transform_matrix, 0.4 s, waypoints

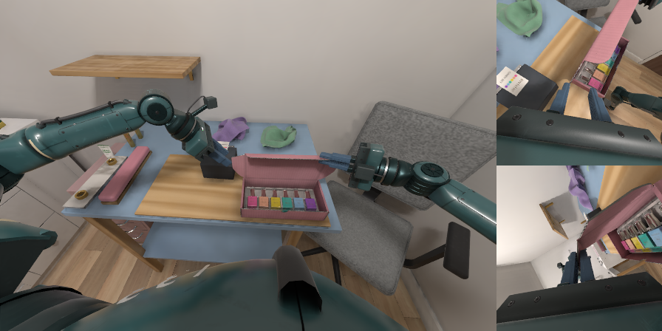R 498 -118 193, 31 94 -15, -30 -6 -95, 6. L 456 157 184, 27 -54 -80, -89 -45 1, 36. Base. Camera 109 17 512, 70 15 -70, 20 -98 0
right matrix: 0.905 -0.296 0.307 0.498 -0.337 -0.056 0.940 -0.118 -0.261 -0.954 -0.150 0.193; gripper: 0.006
left matrix: 0.366 -0.891 0.270 0.456 -0.708 -0.455 -0.540 0.157 0.604 0.006 -0.797 0.184; gripper: 0.036
base: 0.000 0.000 0.000

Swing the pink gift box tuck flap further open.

right matrix: 0.943 -0.052 0.328 0.497 -0.329 -0.017 0.944 -0.117 -0.043 -0.999 -0.033 0.183; gripper: 0.008
left matrix: 0.290 -0.928 0.232 0.473 -0.731 -0.371 -0.573 0.163 0.618 -0.003 -0.786 0.180
